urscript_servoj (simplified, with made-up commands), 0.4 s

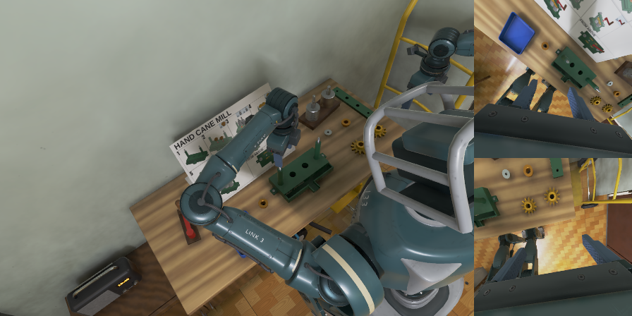R joints 20 126 -14 127 123 -78 22, 287 -385 268, 0 0 -100, 0 -100 0, 110. L joints 114 29 -89 106 -67 96 -74, 387 76 296, 0 0 -100, 47 -89 0, 60. Torso joints 378. Base. Camera -23 404 1053, 53 -23 -82, -57 -81 -14
right: servoj([0.3480, 2.2066, -0.2413, 2.2113, 2.1537, -1.3555, 0.3855])
right: rq_move(0)
left: servoj([1.9817, 0.5094, -1.5605, 1.8451, -1.1619, 1.6732, -1.2987])
left: rq_move(115)
set_torso([0.378])
set_base([0.000, 0.000, 0.0000])

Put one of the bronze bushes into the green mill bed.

right: servoj([0.3485, 2.2071, -0.2408, 2.2111, 2.1542, -1.3565, 0.3852])
left: servoj([1.8643, 0.6094, -1.7062, 1.9456, -1.3307, 1.5206, -1.1705])
